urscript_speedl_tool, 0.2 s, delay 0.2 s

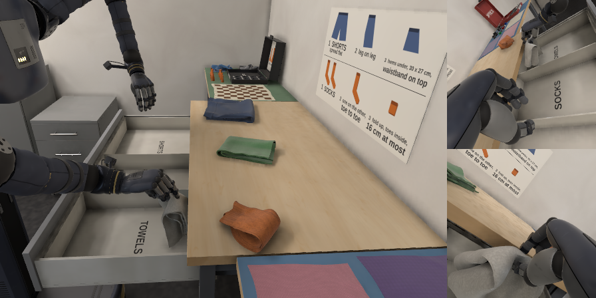R -122 486 665, 66 75 6, 75 -66 7, 0, tips 15 40 123, 16 59 126, 7 45 63, -10 43 56, -22 41 51. L -305 379 1097, 12 97 -23, -45 26 85, 25, tips 15 -26 125, 21 -67 126, 4 -67 126, -13 -67 122, -27 -70 109. Base. Camera 624, 2 45 89, 100 -4 0

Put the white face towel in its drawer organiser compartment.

speedl(in_tool([0.001, -0.100, 0.007, 0.00, 0.00, 0.00]), a=5) # right
rq_move(255) # right
set_thumb([0.000, 0.000, 0.000]) # right
set_index([0.000, 0.000, 0.000]) # right
set_middle([0.000, 0.000, 0.000]) # right
set_ring([0.000, 0.000, 0.000]) # right
set_little([0.000, 0.000, 0.000]) # right
speedl(in_tool([0.000, 0.000, 0.000, 0.00, 0.00, 0.00]), a=5) # left
rq_move(187) # left
set_thumb([0.000, 0.000, 0.000]) # left
set_index([0.000, 0.000, 0.000]) # left
set_middle([0.000, 0.000, 0.000]) # left
set_ring([0.000, 0.000, 0.000]) # left
set_little([0.000, 0.000, 0.000]) # left
set_base([0.000, 0.000, 0.00])
